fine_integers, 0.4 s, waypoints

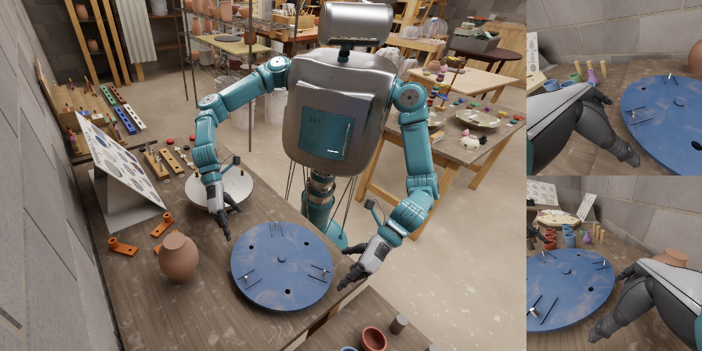R 604 -110 90, -16 49 -86, 95 31 -1, 72, tips 15 -12 123, 15 106 124, 6 43 75. L 573 229 65, 9 -55 -83, -99 -17 1, 72, tips 15 12 123, 16 -106 124, 6 -44 74. Base. Camera 1059 223 706, -70 -37 -61, -48 87 3
60447,-10991,8987,-15737,-21591,-4263,7164,1491,-1207,12294,1535,10579,12367,600,4335,7451,57269,22875,6504,20534,-17287,6259,7203,1518,1230,12299,1556,-10555,12379,574,-4390,7402,0,0,0

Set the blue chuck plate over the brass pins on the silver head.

63470,-9525,6247,-16862,-20212,-5266,7175,1474,-1231,12329,1502,10606,12361,570,4349,7420,57680,22763,5859,20570,-17148,6365,7195,1513,1196,12310,1548,-10565,12396,603,-4383,7452,-2,5,0
